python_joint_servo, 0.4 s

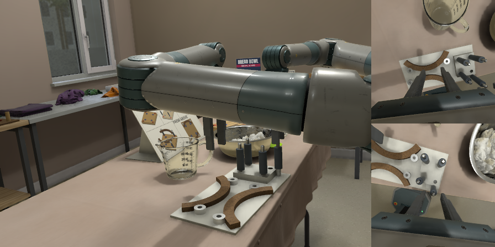R joints 100 46 -90 131 -80 91 -105, 452 -195 135, 0 0 -100, 18 -98 0, 50. L joints 98 17 -86 100 98 -95 84, 558 3 159, 0 0 -100, 0 -100 0, 50. Torso joints 577. Base. Camera -2 795 445, 63 -74 -22, -77 -63 -8
right.servo_j([1.752, 0.806, -1.571, 2.286, -1.394, 1.588, -1.839])
right.gripper.move(0.050)
left.servo_j([1.707, 0.295, -1.497, 1.747, 1.716, -1.661, 1.464])
left.gripper.move(0.050)
torso.move(0.577)
base.move(0.000, 0.000, 0.000)

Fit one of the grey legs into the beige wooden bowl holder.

right.servo_j([1.641, 0.809, -1.660, 2.300, -1.561, 1.512, -1.825])
left.servo_j([1.710, 0.295, -1.495, 1.746, 1.719, -1.663, 1.464])
torso.move(0.575)
